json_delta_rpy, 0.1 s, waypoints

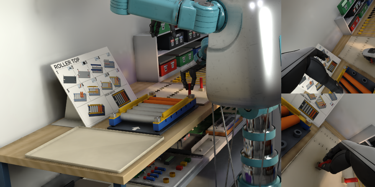R 449 -85 59, 0 0 -100, 99 17 0, 6, tips 15 34 125, 22 54 126, 4 55 126. L 412 89 336, 0 0 -100, -100 0 0, 96, tips 15 12 123, 21 -106 124, 4 -106 125. Base. Camera -1041 1469 623, 74 -62 -26, -66 -75 -8

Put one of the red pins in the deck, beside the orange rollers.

{"right": {"position": {"x": 0.6, "y": 7.5, "z": 43.3}, "rotation": {"roll": 0.0, "pitch": 0.0, "yaw": 0.5}, "grip": 0.00, "thumb": {"thumb_x": 1.1, "thumb_y": 8.9, "thumb_z": -2.4}, "index": {"index_x": -0.8, "index_y": -6.2, "index_z": -2.3}, "middle": {"middle_x": 1.0, "middle_y": -2.9, "middle_z": -1.6}}, "base": {"forward": -0.2, "left": 0.2, "turn_left": 0.0}}
